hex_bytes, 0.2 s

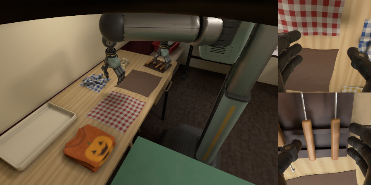R 187 628 1111, 0 100 1, 81 0 -58, 75, tips 0 -47 145, 23 46 147, 0 46 147, -23 46 147. L -150 531 772, -1 100 0, -90 -1 43, 74, tips 0 47 145, 23 -45 147, 0 -45 147, -23 -45 147. Base. Camera 1446, 0 64 77, 100 -1 0

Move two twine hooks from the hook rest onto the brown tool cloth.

7F780082280080080067D800800800800800800800800800800800800800800800800800800674800800800800800800800800800800800800800800800
